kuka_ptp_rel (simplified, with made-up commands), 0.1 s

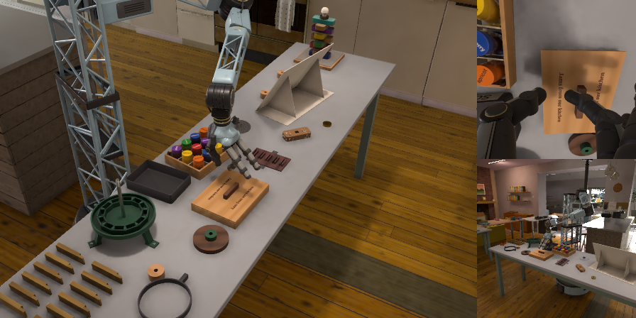R joints 30 107 -65 101 115 70 -69, 153 -594 113, 2 -4 -100, 32 -94 5, 29, tips 0 -29 175, 30 122 159, 0 23 177, -30 121 160. Torso joints 861. Base. Camera -704 -1763 1194, 50 63 -59, 79 -61 1

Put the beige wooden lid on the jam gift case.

PTP_REL {A1 2.99, A2 -0.71, A3 0.17, A4 -3.50, A5 -2.42, A6 -1.45, A7 0.41}
GRIP(34.4)
